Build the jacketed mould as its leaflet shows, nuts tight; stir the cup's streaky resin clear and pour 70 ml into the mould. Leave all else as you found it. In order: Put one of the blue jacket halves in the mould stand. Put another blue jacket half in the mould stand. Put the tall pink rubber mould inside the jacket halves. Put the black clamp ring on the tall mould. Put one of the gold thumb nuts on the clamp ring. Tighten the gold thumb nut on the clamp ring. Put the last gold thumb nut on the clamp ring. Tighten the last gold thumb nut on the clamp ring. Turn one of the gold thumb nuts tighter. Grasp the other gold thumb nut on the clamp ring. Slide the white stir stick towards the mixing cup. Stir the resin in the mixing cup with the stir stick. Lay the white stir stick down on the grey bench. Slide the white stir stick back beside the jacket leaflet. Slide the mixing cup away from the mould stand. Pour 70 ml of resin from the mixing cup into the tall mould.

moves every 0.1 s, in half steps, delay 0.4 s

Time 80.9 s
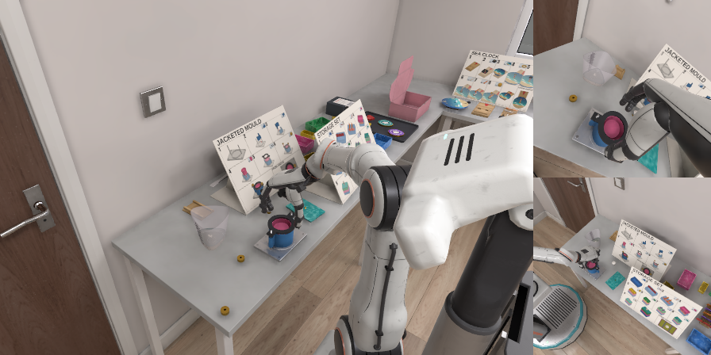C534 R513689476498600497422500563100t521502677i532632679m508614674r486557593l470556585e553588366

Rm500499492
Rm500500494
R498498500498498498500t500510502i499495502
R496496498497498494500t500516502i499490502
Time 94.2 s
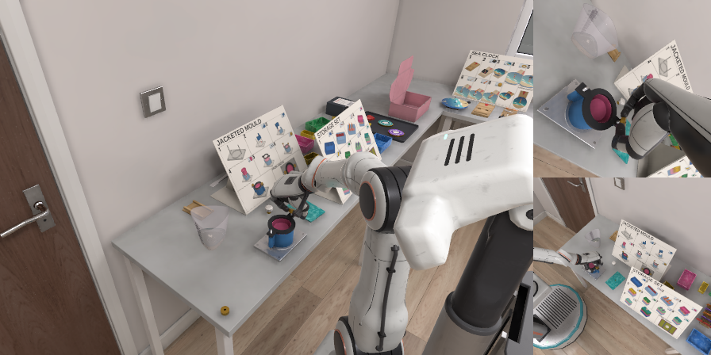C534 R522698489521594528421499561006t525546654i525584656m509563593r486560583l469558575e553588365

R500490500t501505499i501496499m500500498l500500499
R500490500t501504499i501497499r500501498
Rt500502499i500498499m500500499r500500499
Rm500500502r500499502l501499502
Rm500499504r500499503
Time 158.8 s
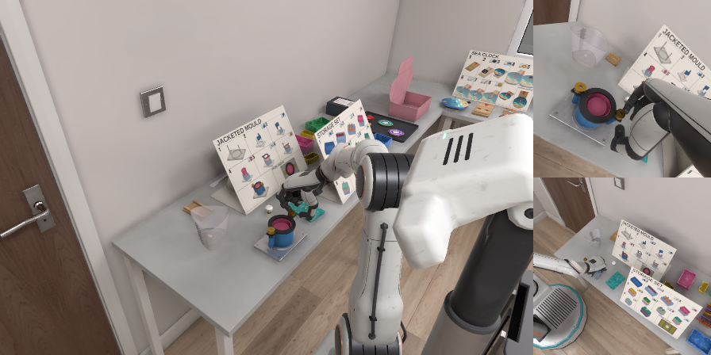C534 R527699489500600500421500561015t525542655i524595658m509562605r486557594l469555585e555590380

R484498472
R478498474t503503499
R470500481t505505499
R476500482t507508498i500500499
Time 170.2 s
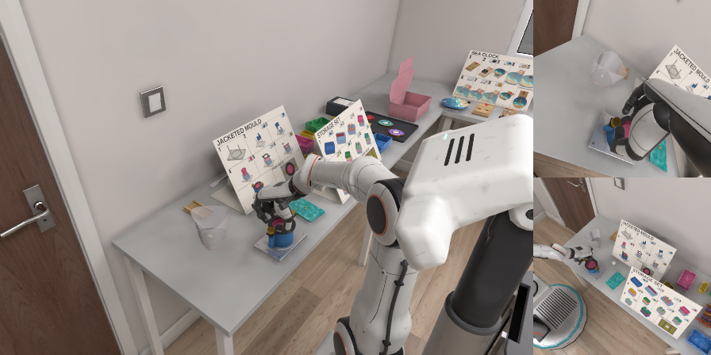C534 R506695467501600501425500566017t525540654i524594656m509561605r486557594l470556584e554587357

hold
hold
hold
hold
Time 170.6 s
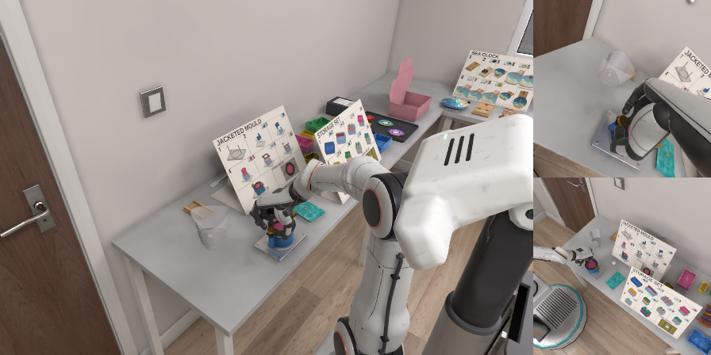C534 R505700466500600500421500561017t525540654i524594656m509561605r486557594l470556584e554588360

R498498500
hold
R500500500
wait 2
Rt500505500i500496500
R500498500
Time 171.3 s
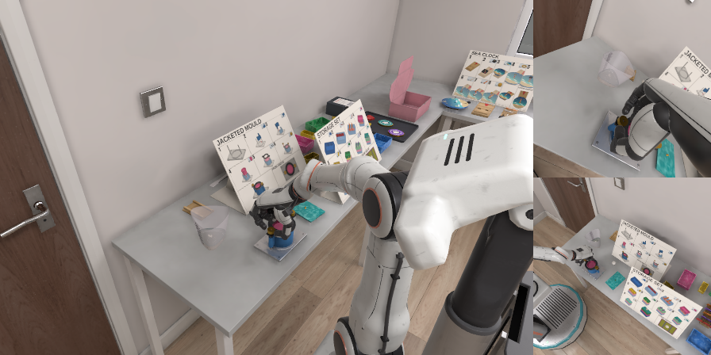C534 R505700466500600500421500561017t525540654i524594656m509561605r486557594l470556584e553588360

Ri501496500
Rt500497500i501495500
hold
Ri500495500
Ri500495500
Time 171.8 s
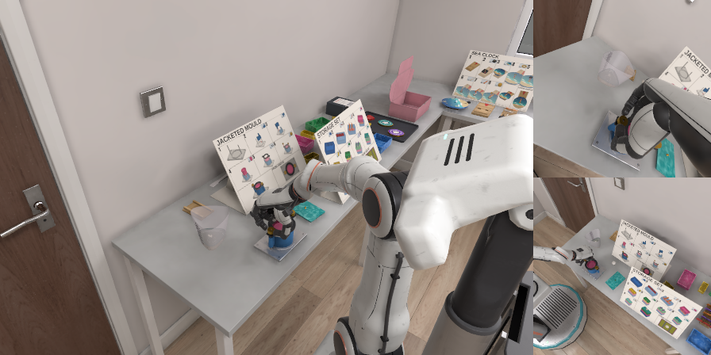C534 R505700466500600500421500561012t525543655i525591656m509561605r486557594l470556584e553588361

Ri500495500
Rt500506499i500497498m500500499r500500499
Rt501513496i502491495m500500496r500500496l500500497
Rt502520493i503484491m500500495l501500496
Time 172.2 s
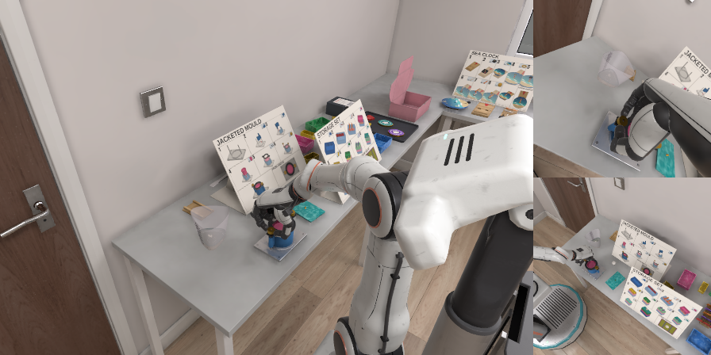C534 R505700466500600500421500561012t525541655i525586657m509561605r486557594l470556584e553588361

Rt502520491i503482489m500500495r500500496l501501496
R500498500500508500500t503521491i504480489m500500495r500500496l501501496
R502498500500524500500m500500496r500500496
R502498498500536500500i504481490m500500496r500501496l500501497
R500500496500540500500t503520491m500500496r500501496l500501497
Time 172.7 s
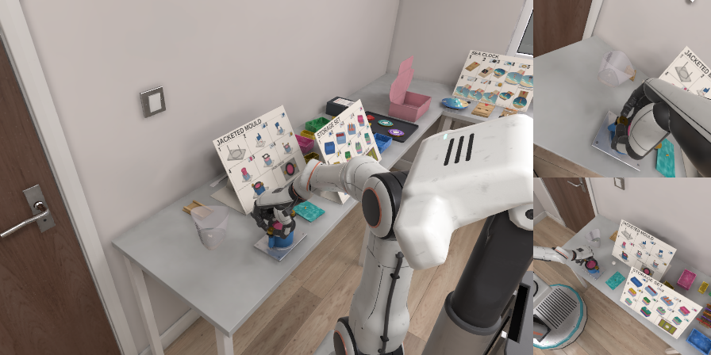C534 R505700466500600500421500561006t524545654i526584656m509562602r486557591l470556582e553588361

R500500496500540498500m500500496r500501496l500501497
R500500498500536498500m500500496r499501496l500501497
R500498498502532498500
R500498498502530498500t507519491m500502498r499502498l500501498
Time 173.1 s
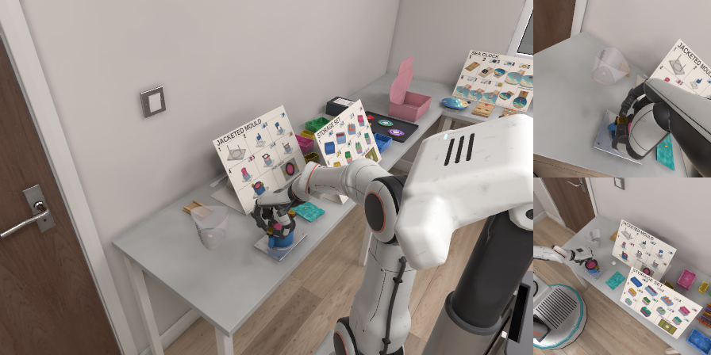C534 R505700466500600499431500573005t524546654i530583656m509562596r486557586l470557577e554587357

R502500500500530500500
R504498500500530500500
R504498500500532498500t504518492i498482490m500501499r500502499
R504500500500532498500
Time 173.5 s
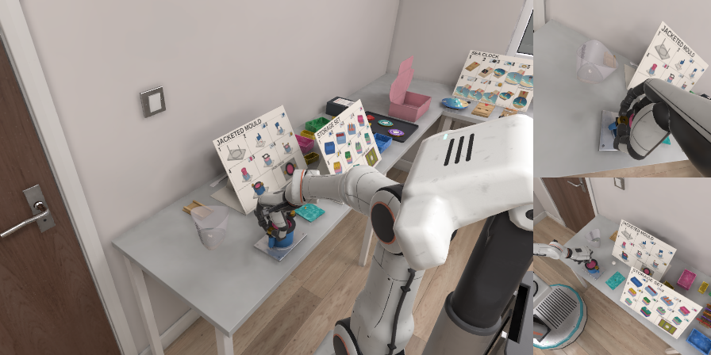C534 R505700466499600500454500589004t522547653i531583656m509562591r486558581l469559574e556588353

R508500501500534498500
R512500499498540500500t503518492
R514500497498538500500
R516498495500528500500
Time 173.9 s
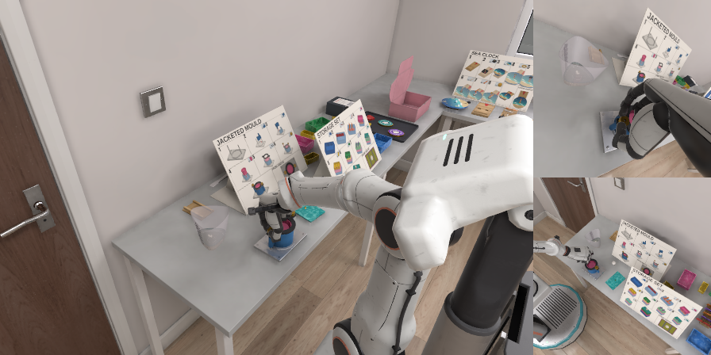C534 R504700465499600500475500597004t524548653i529583656m509564590r486560580l469559573e557588352

R516498495500520500500
R518498496500518500500
R518498496500516500500
R518498496498516502500
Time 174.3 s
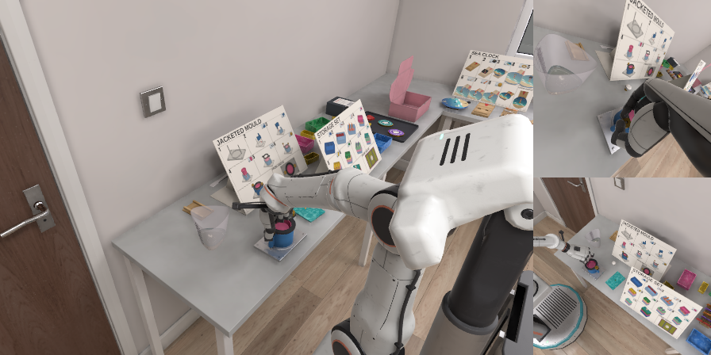C534 R503700466500600500500500600000t528552652i526580655m509564589r486561580l469559572e556588354

R518498496498522502500t500517492i503481490
R518498496500532502500
R519498494500536502500
R519500494498530500500t502519491i502481489
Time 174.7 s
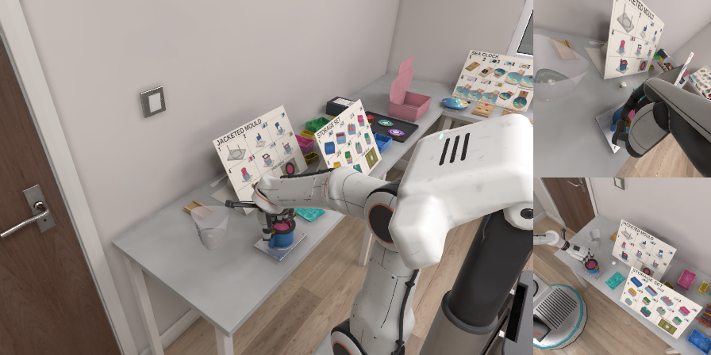C534 R503700466501600501512499599000t527552652i527580655m509564589r486561580l469559572e555587356

R521500494498522500500
R521500492498518502500
R523498488498518502500t500516492i503482490
R523498488500518502500
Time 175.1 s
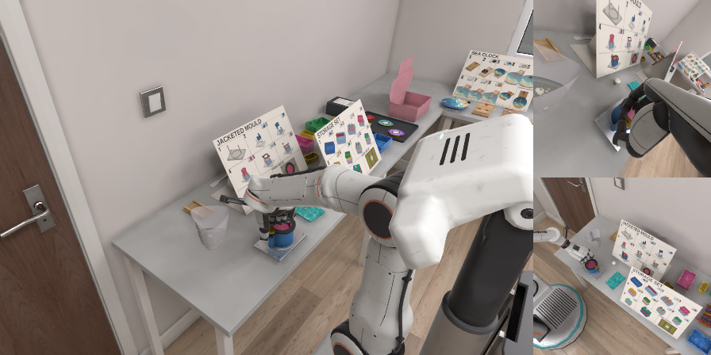C534 R503700466500600501530499595000t525552653i528578655m509564589r486561580l469559572e553587359

R523498486500522502500
R521500486500532502500t499516492i503482489
R522500484500538502500
R522500484498532502500i503481489
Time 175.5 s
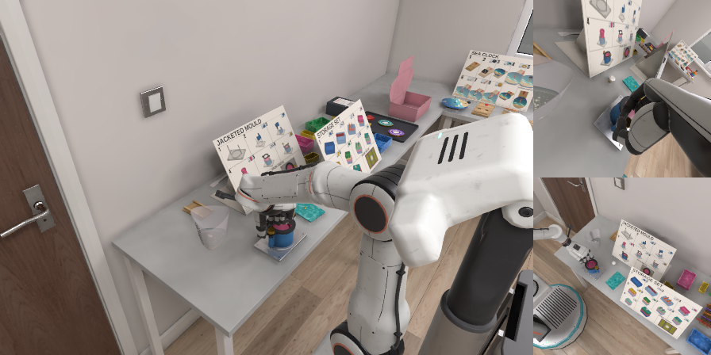C534 R502700467500600500542500591000t528558651i527575655m509564589r486561580l469559572e550588362

R522500484498522500500t500517491i503481488
R522500484500518500500
R522502482500518502500t500518490i503481487
R522500480498518502500
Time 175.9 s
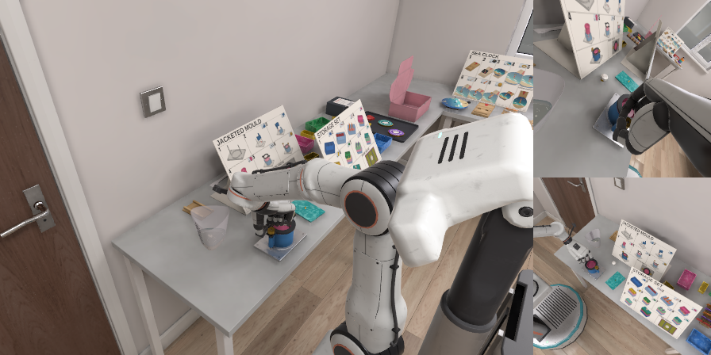C534 R502699467500600501558499581000t528558652i528574656m509564589r486561580l469559572e547588365

R522500480498522502500
R522500480500534502500
R520500478500536500500
R520500478500522500500i503482488
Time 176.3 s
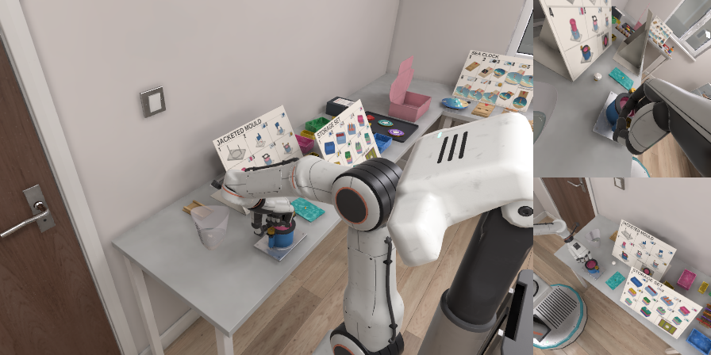C534 R502699468500600501568499573000t527558653i527573656m509564589r486561580l469559572e544589368

R520500478500510502500
Rt500519490
R518500476
R500498496500500500500
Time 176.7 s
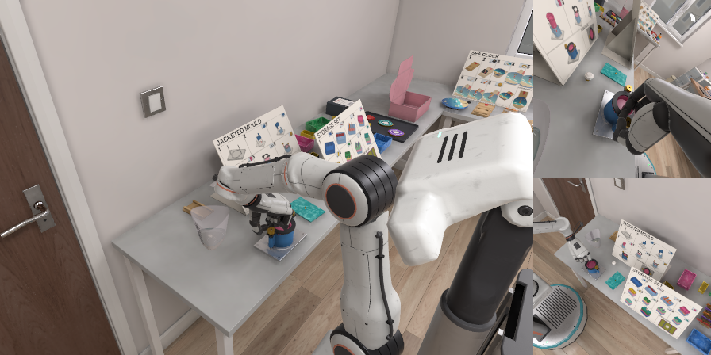C534 R503699468500600500580499560000t527558653i528572656m509564589r486561580l469559572e541590373

hold
hold
hold
hold
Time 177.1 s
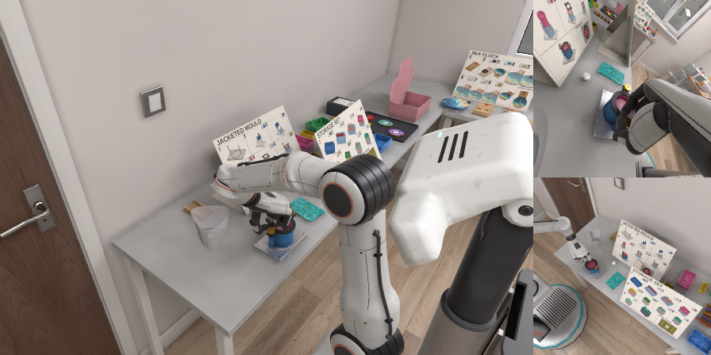C534 R503699468500600500582500557000t527558653i528572656m509564589r486561580l469559572e540590373

R500498498500500500500 B500500500
Rt501518490
Rt501517490i504483488
Ri504484488
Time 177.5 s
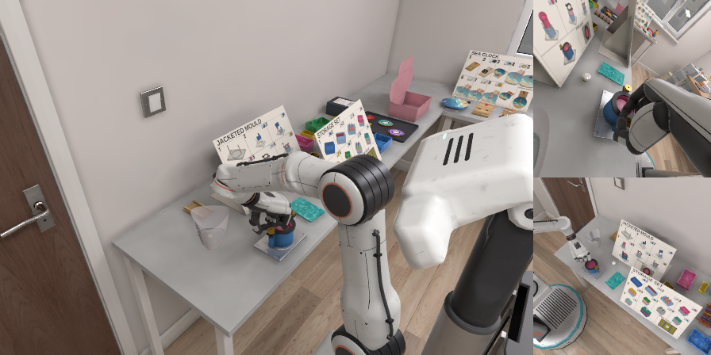C534 R502699468500600501582499557000t527558653i527572656m509564589r486561580l469559572e539590374

Rt501516490
R502498498t501515490i504485488
Ri504486489
Rt501514490
Rt501513491i504487490
Rt501512491i504488490l499500500
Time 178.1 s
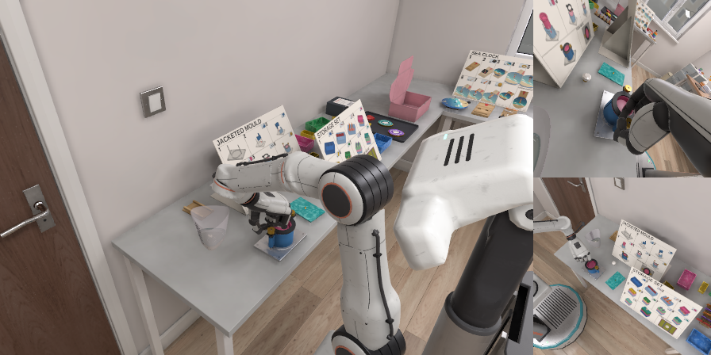C534 R502699469500600501582499557000t527558652i527573655m509564589r486561580l469559572e539591374

Rt500505495i503496495m500500503r500499502l500499502
Rt498488501i500513501m500499505r501498506l501496504
Rt497477504i497526504m500498513r501497511l501497510
Rt497476505i496526505m500500508r500498507l500499506
Rt499486502i497514502m500500509l501500503
Rt500497500i499502500m500499505r499500503l501500502
R509500489500502500500t500502500i500497499
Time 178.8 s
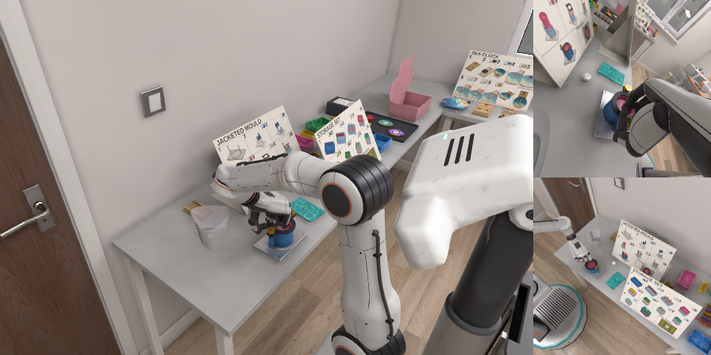C534 R502699468500600500582499557000t526553650i528580654m509563593r486559584l469556576e539591374

R518502476500504502500r500500503l500500503
R516502479t500503501i500497500m500500501r500499502l501500502
hold
Rt500502500i500498500
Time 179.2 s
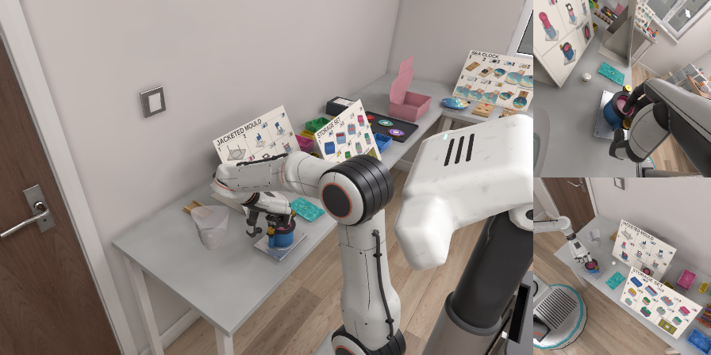C534 R502699468500600500582499557025t524534654i524599657m509562605r486558591l469556582e539591374

Ri500498500
Rt500501500i500497500
Rt500501500
Ri499498500
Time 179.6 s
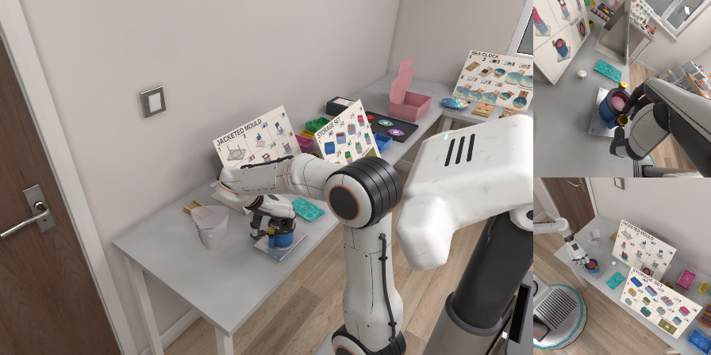C534 R505700465499600501583500556020t524537655i524596657m509562606r486557593l470556584e541590372

hold
R500500498500494500500
R500500500500480500500
R500500500500460500500
R502500500500436500500
R504498500500420502500
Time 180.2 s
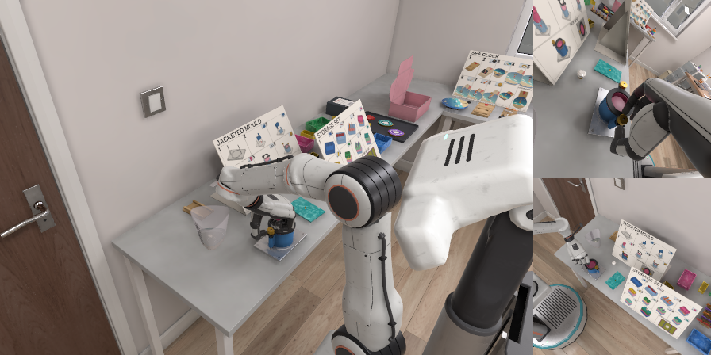C534 R505700465500600500583500556017t524539654i524593656m509562606r486557594l470556584e541590372

R502498500500412502500
R502498500502420502500
R502500500502436502500i499501501
R502500500502448502500
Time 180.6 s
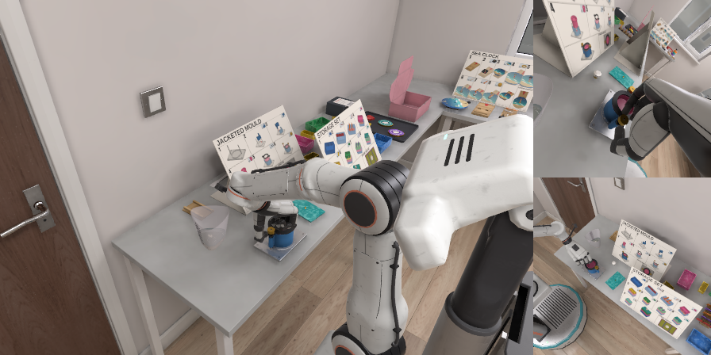C534 R505700465500600500557500582017t524539654i524592656m509562606r486557594l470556584e547588366

R500500500500452502500
R502500500500458502500
R502500502500466502500
R502498502502470502500t500501500
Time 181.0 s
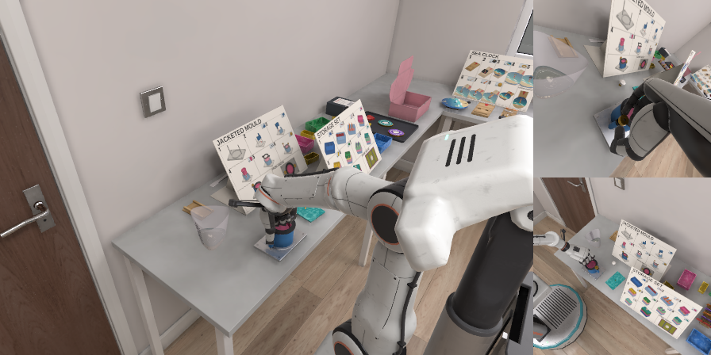C534 R505700465501600499506501600017t524539654i524593656m509562606r486557594l470556584e555587355

R502498502500472502500i499501500
R502498500500472502500
R500500500500470502500i500501499
R500498500500470502500
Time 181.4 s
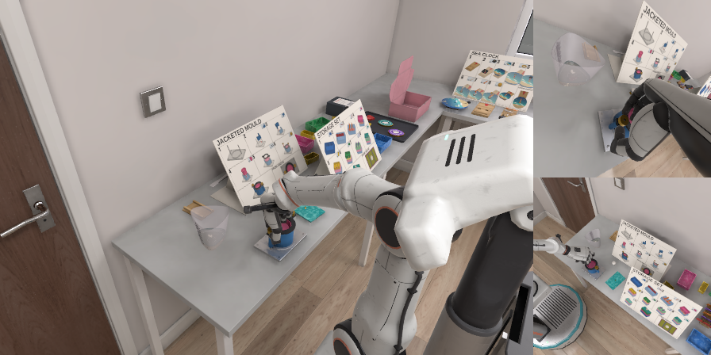C534 R505700466501600499476501597017t524539654i524593657m509562606r486557594l470556584e556588352

R500498502500470502500
R500498502500468502500
R500500500500468502500
R500498500500468502500
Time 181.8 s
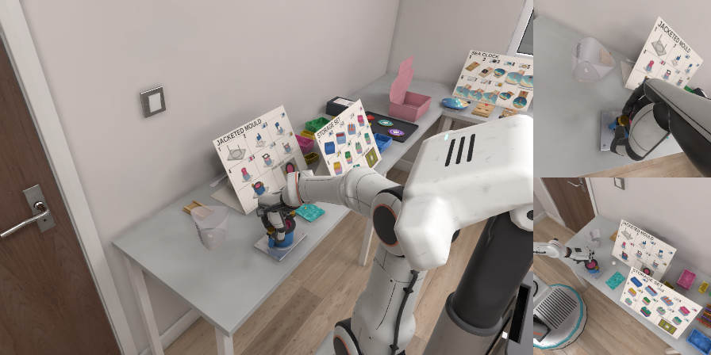C534 R505700466501600500455501589017t524540654i524594656m509562606r486557594l470556584e556588353

R502498502500468502500
R500500502500466502500
R500500500500474502500
hold
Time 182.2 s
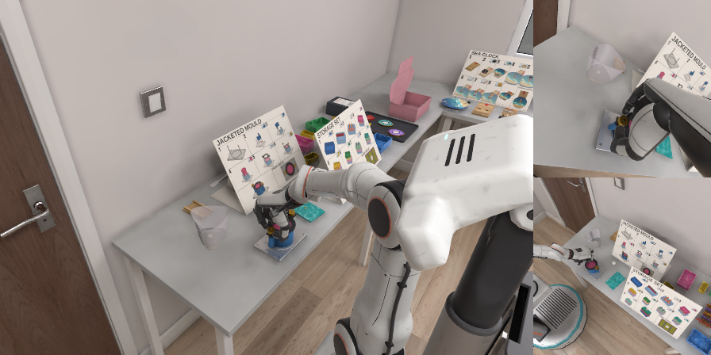C534 R505700466500600500435500576017t524540654i524594656m509562606r486557594l470556584e555587355

hold
R500498500
hold
Rt500504500i500496500
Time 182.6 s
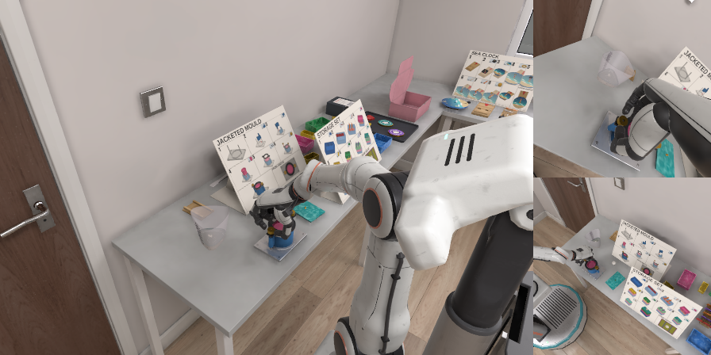C534 R505700466500600500421499561017t524540654i524594656m509562606r486557594l470556584e554588360

hold
Rt500504500
Ri500496500
Rt500497500
Ri500496500
Ri500496500
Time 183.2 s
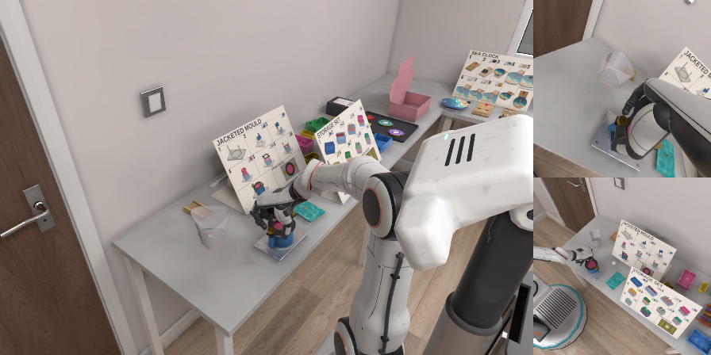C534 R505699466499600500421499561013t524543654i524592656m509562606r486557594l470556584e554588361

Ri500496500
Ri500496500
Rt500502500i500500499
Rt501507498i501496497m500500498r500500498l500500499
